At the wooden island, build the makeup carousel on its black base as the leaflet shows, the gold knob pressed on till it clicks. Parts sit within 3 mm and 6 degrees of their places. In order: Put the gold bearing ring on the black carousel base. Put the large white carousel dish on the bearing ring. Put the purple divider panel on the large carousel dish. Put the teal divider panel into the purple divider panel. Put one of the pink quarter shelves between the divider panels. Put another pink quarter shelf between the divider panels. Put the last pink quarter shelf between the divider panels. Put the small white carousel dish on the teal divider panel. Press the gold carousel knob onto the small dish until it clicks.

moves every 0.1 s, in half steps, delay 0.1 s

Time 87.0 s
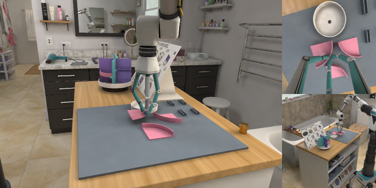C519 R507576419500600500588500453001t500494699i506505700m494504700e501431366

hold
hold
R493484518500494500500
R491470537500488500500
R485448567500478500500
R481430587500472500500
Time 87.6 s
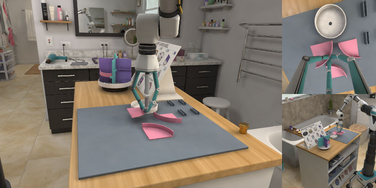C519 R506574422500600500590500456001t500494699i506505700m494504700e501431366

R479418604500468500500
R478414613500464500500
R477416618502464499500
R476418624502462499500
R474424628503462500500
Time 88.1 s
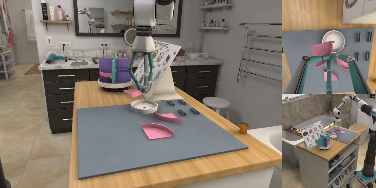C519 R503559443500600500597500478001t500494699i506505700m494504700e503436370

R474430631501462502500
R475436632500464500500
R475440635502464499500
R476446637502464499500
R475450638502464499500
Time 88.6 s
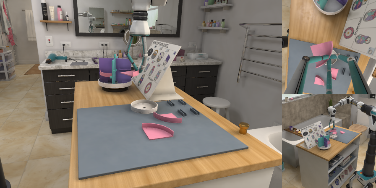C519 R499546470500600501600500504001t500494699i506505700m494504700e508459384

R473454639502464499500e485636632
R473458639500464497500
R471460640500464497500
R470464642500462497500
R471470643502462496500
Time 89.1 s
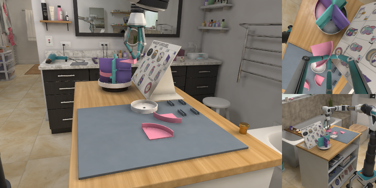C519 R495538498499600502596500528001t500494699i506504700m494504700e504482413

R471474643502462496500
R471478643502462496500
R469484644503462498500
R471494643503462498500
R472506637503464498500
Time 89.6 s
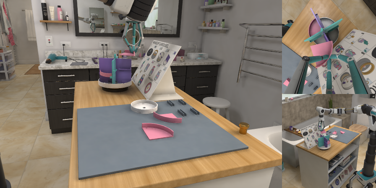C519 R490534528499600502585500552001t500494699i506504700m494504700e491482442

R472538615503468498500
R474570585502472496500
R478600547
R482612516503490498500
R488602497
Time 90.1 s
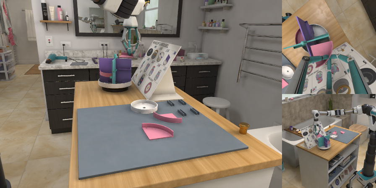C519 R486546547500600502574499568001t500494699i506505700m494504700e479483456

R490578490
R494546492
hold
hold
hold
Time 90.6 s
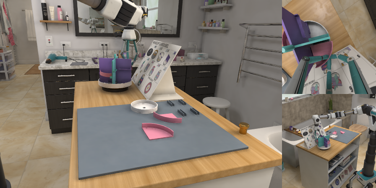C519 R485558546500600503573498568001t500494699i506504700m494504700e479488454

hold
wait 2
R495496496
R496496495
hold
R496496495
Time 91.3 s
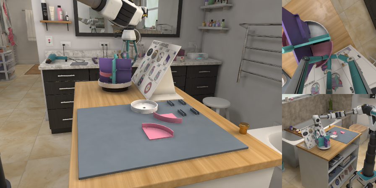C519 R485559546500600503573498568001t500494699i506504700m494504700e480488454

hold
hold
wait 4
R490504490e498514494
R485510484
R483516481
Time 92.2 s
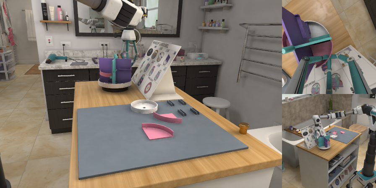C519 R483560545500600503573498568001t500494699i506504700m494504700e480490453

R486516485
R490516490
R494516495
R496512495
hold
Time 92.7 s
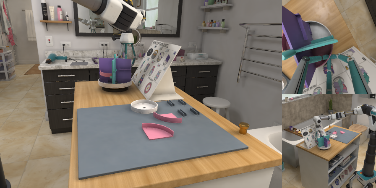C519 R482563543500600503573498568001t500494699i506504700m494504700e480492451

hold
hold
hold
Rt500488499i513507500m487507500
Rt500492497i511506498m489506498
Rt500492497i510506498m490506498
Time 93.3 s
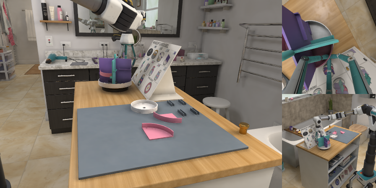C519 R482564543500600503573498568017t500487697i514508699m486508699e480493451

Rt500490500i507504500m494504500
Rt500493503i502501502m498501502
Rt500497503i500499502m500500502
Rt500501502m502499501
Rm501499500
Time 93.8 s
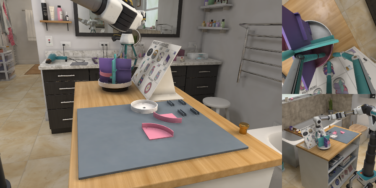C519 R482564543500600503573498568027t500480699i517510700m483510700e480493451

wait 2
R496476498t500501500i499499500m501499500
R496450498i499500500
R498418497
R500396493502500499500
R503388478511500494500
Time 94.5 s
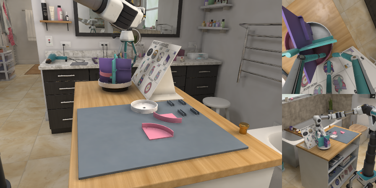C519 R482556543500600503573498568025t500481699i516510700m484510699e482489451

R509394456520502490500
R518420421531502484500
R525450391537502479500e596500339
R527476368539500475500e595492311
R529490357538500474500e586464300
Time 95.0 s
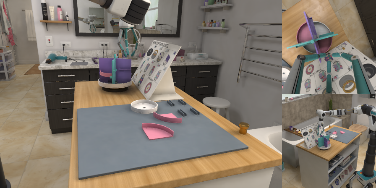C519 R486540533510597520573479565025t500481699i516510700m484509699e497486427

R528498353532500473500
R528504353525500476500
R527510354516500478500
R529514357508502481500
R530516358501502484500
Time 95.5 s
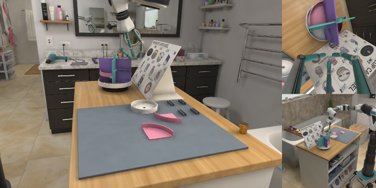C519 R494540505528588539567453558025t500481699i516510700m484509699e508469393

R531518360494504489500
R534520360491504492500
R537522361488504491500
R537522361487504493500
R538522362487504493500e469396436
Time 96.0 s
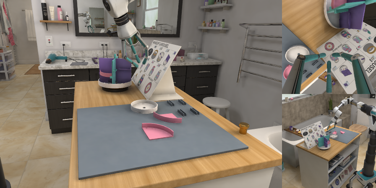C519 R502545477536586535564450558025t500481699i516510700m484509699e506444375

R538524362485506494500
R538526362485506494500
R537528364484506495500
R538530365482504496500
R541530366480504503500
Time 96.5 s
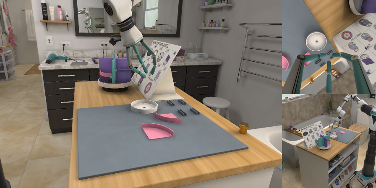C519 R510550450541588525564453561025t500481699i516510700m484509699e499428365

R541532366477504510500
R542534367476504518500e468436494
R542538367475504527500e473442508
R542540374477502533500e481456515
R547540381481502537500e491488492
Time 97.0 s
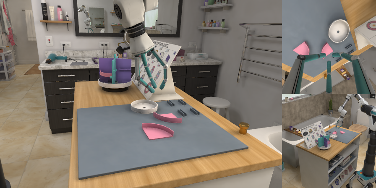C519 R517558422531594510569470565025t500481699i516510700m484509699e493415364

R549544392485502539500e502534453
R545552405490502540500e511570431
R531556428495500536500e517584437
R516552455497498530500e517592444
R506536478499498518500e514574459
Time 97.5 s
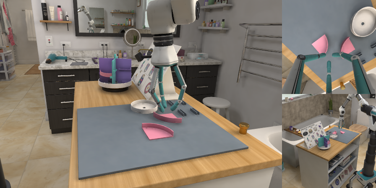C519 R524569402506600501575495566025t500481699i516510700m484509699e494424354

R498520491e509550476
hold
hold
hold
hold
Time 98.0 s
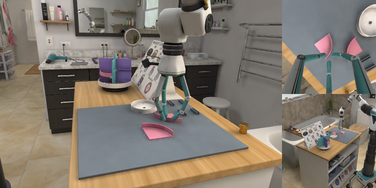C519 R524573400500600501575499566025t500481699i516510700m484509699e494429351

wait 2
R498498504
R496498505
hold
R497498502
hold
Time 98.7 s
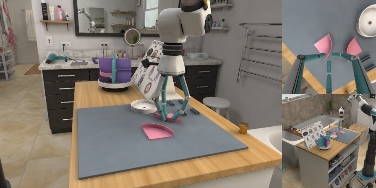C519 R524573400500600501575499566025t500481699i516510700m484509699e495429351

hold
R500512500498500501500
R500526500
R501540502
R501546502
R498544501
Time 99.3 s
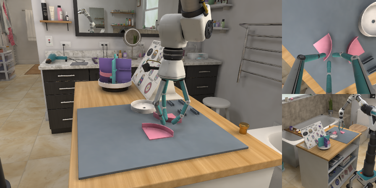C519 R525578400499600500575500566025t500481699i516510700m484509699e497433354

R499536498
R497524500
hold
hold
hold
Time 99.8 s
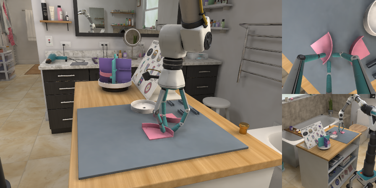C519 R525583400500600500575500566025t500481699i516510700m484509699e499436356

hold
Rt500512500i489493500m511494500
Rt500515499
hold
Rt500506499m503498500
Rt500508498i496497499m504496499
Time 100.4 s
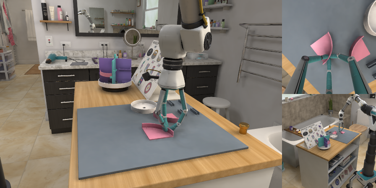C519 R525583400500600500575500566004t500493699i508505700m493505700e499436356

Rt500511497i494495498m505495498
Rt500513496i493493497m506493497
Rt500514495i492491496m507491496
Rt500515494i491489495m508489496
Rt500516493i490487494m509487495
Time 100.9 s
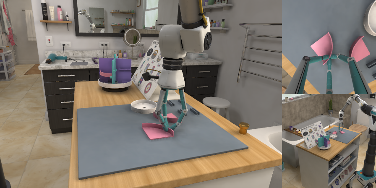C519 R525583400500600500575500566002t500495699i506505700m494505700e499436356

hold
hold
R497482502
R497466502
R497456500
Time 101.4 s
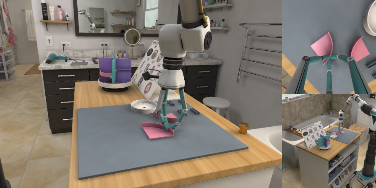C519 R525582400500600500575500567001t500495699i506505700m494505700e498435355

R497458500
R497470500
R497482500
hold
hold
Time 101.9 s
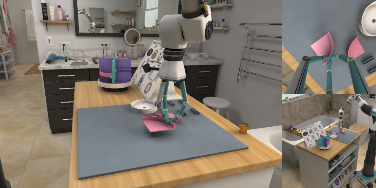C519 R525576400500600500575500566001t500495699i506505700m494505700e496432353

hold
hold
R491490512500506500500
R487482525500514500500
R477470545500526500500
R469462559500536500500
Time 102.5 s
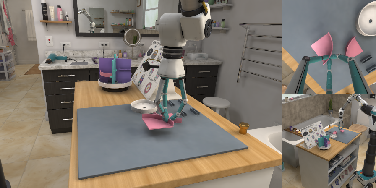C519 R524574403500600500579500562001t500495699i506505700m494505700e496430354

R465456572500544500500e507496522
R462454579499548498500
R459456584500548500500
R458458587500550500500
R458462590500550500500
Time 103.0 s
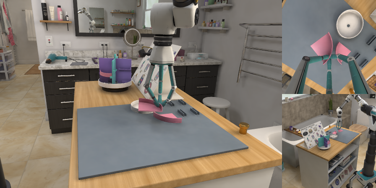C519 R517566419500600500594500534001t500495699i506505700m494505700e498428359

R458464590500550500500
R457468591500550500500
R457470591500552500500
R459470592500552500500
R459472592500552500500
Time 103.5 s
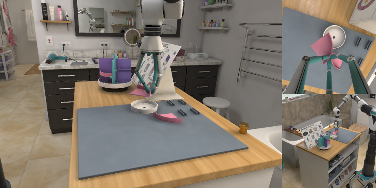C519 R510560437500600500600500500001t500495699i506505700m494505700e501431367

R459474592500550497500
R458476593500550497500
R458476593500550497500
R458476593502550499500
R458476593502552499500
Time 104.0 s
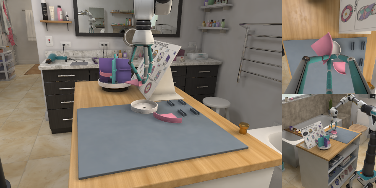C519 R502556455501600499594499467001t500495699i506505700m494505700e506443376

R458478593502552499500
R461478593502552499500
R459480594502550499500
R458478593502550499500
R457480591500550497500
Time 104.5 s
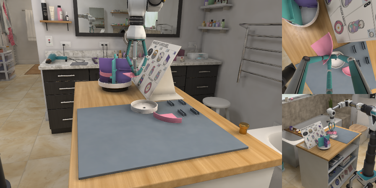C519 R495552474501600500577499436001t500495699i506505700m494505700e508466388

R457480591500550497500e484600591
R457480591500552497500
R454482591500550497500
R449486592502548499500
R441494588502542499500
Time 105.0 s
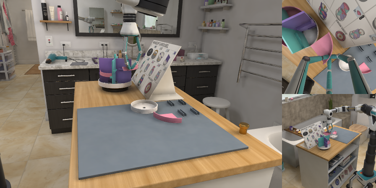C519 R487549493501600499551498414001t500495699i506505700m494505700e504484407

R438502583502534499500
R441508568
R451508550500510497500
R467504530
hold
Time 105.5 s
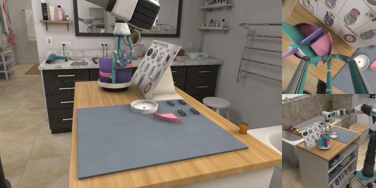C519 R477551506502600499537498407001t500495699i506505700m494505700e498492422

hold
hold
R497498500
hold
hold
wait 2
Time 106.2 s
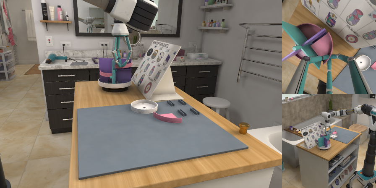C519 R477551507502600499537498407001t500495699i506505700m494505700e498492423

hold
hold
hold
R496496495
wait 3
R498498497
hold
hold
R489504506
R483510513
R482514516499502498500
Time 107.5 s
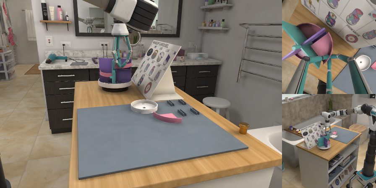C519 R476551507502600499537498407001t500495699i506505700m494505700e497493423

R485516514
R490516507
R494518502502500499500
hold
R496506498
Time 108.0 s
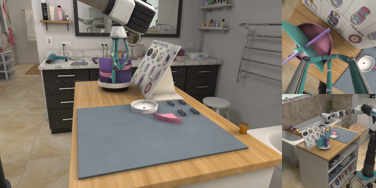C519 R474555510503600498537497407001t500495699i506505700m494505700e496494425

hold
hold
hold
Rt500488499i513507500m487507500
Rt500492497i511506498m489506498
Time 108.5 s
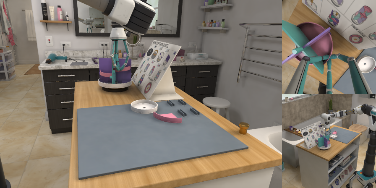C519 R474556510503600499537498407001t500495699i506505700m494505700e496494425

Rt500492497i510506498m490506498
Rt500490501i506504500m494504500
Rt500493503i502501501m498501501
Ri500499502m500499502
Rt500501501
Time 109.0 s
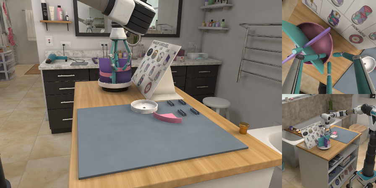C519 R474556510503600499537498407030t500479699i519512699m482511699e496494425

hold
Ri499499500
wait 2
R499476498
R499456496
R505442481509506496500
R514442462520510493500
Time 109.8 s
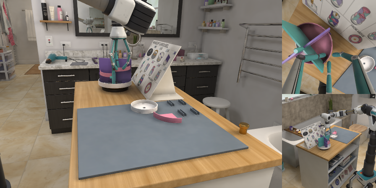C519 R474553509503600499537498407027t500480699i517510700m483510700e497493425

R527458437529516488500
R538478415533520484500
R547498401537524482500
R550508391535526480500
R552512384534528482500
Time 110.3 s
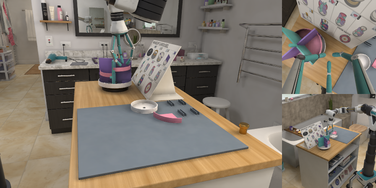C519 R482547497515597518525514404027t500480699i517510700m483510700e507478398

R552516380531528481500
R553516379525528483500
R555518377519528485500
R559518377513530490500
R562520377506532495500
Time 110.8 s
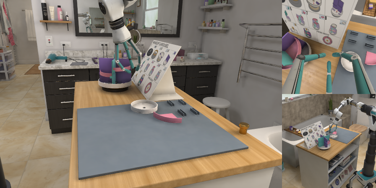C519 R495551474532589532509530405027t500480699i517510700m483510700e507445378

R566520376500532500500
R569520379492532506500
R570520381488532514500
R571522382485534519500
R571524385482532526500
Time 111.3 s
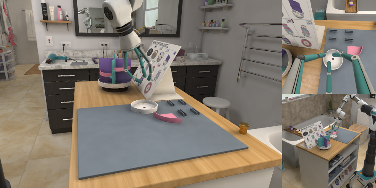C519 R509555450535591522487528405027t500480699i517510700m483510700e500426371

R570526391482532532500
R567530401484530535500e487480487
R565534410485528537500e499510478
R557544423488526537500
R547550436491522534500
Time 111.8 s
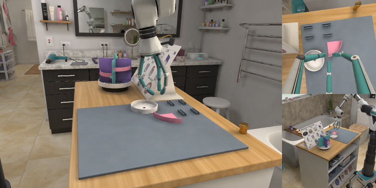C519 R521562428517598505463511408027t500480699i517510700m483510700e498422368

R532550456495518529500
R518544474496512521500
R506528488497508512500
hold
R496504498
